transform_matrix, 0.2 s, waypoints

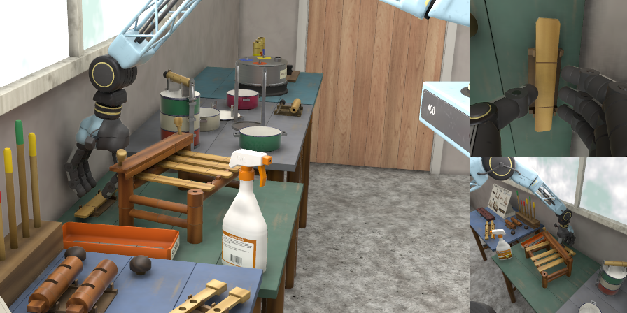R 820 -403 54, 16 -6 -98, 93 -34 17, 27, tips 0 -27 176, 30 24 178, 0 24 179, -30 25 178. Camera 699 1229 654, -12 -94 -31, -99 11 3
matrix: 0.343 0.925 0.162 0.820 0.939 -0.338 -0.061 -0.403 -0.002 0.173 -0.985 0.054; gripper: 0.027; thumb: 0.000 -0.027 0.176; index: 0.030 0.024 0.178; middle: 0.000 0.024 0.179; ring: -0.030 0.025 0.178

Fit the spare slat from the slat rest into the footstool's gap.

matrix: 0.344 0.925 0.161 0.817 0.939 -0.338 -0.060 -0.402 -0.001 0.172 -0.985 0.047; gripper: 0.028; index: 0.030 0.025 0.178; ring: -0.030 0.025 0.179
